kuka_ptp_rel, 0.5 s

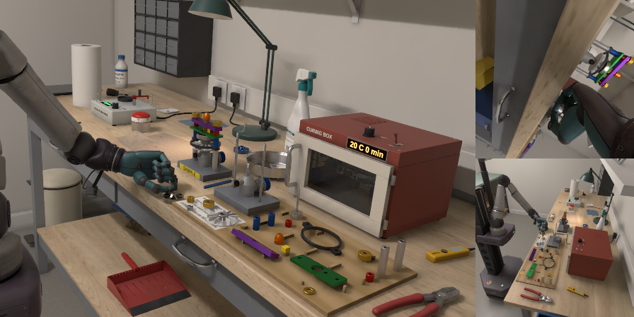R joints -74 27 -43 125 -85 54 60, 473 33 19, 22 -94 -25, 97 24 -6, 0, tips 18 38 106, 19 52 108, 6 45 63, -10 43 56, -22 42 51. Torso joints 521. Base. Camera -73 -907 456, 58 75 -31, 80 -59 7

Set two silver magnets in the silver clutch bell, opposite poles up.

PTP_REL {A1 0.54, A2 -1.92, A3 -0.12, A4 0.11, A5 0.45, A6 -1.40, A7 -0.91}
